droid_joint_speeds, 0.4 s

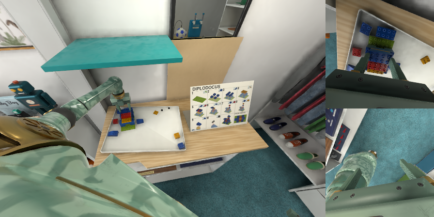R joints -15 -2 19 118 141 123 119, 247 -329 -4, 0 0 -100, 0 -100 0, 110. L joints 20 55 -13 79 91 -108 76, 413 527 94, 1 -1 -100, 69 -72 1, 56. Torso joints 410. Base. Head 31 47. Camera 111 41 647, 58 35 -73, 51 -86 0

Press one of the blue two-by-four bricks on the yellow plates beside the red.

[0.00, 0.00, 0.00, 0.00, 0.00, 0.00, 0.00, 0.00, -0.02, -0.01, 0.00, 0.01, -0.02, 0.03, 0.00, 0.58, 0.000, 0.000, 0.000, 0.000, 0.00, 0.00]
